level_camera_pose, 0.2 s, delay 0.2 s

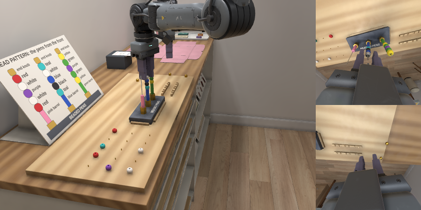R 38 353 1289, 0 100 0, 0 0 100, 26. L -53 340 983, 0 100 0, 64 0 77, 27. Base. Camera 502, -2 42 91, 100 4 0
R510588572500600500500500600026 L487585496500600500564500577027 B500500500

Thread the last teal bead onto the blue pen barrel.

R509588572 L483574488
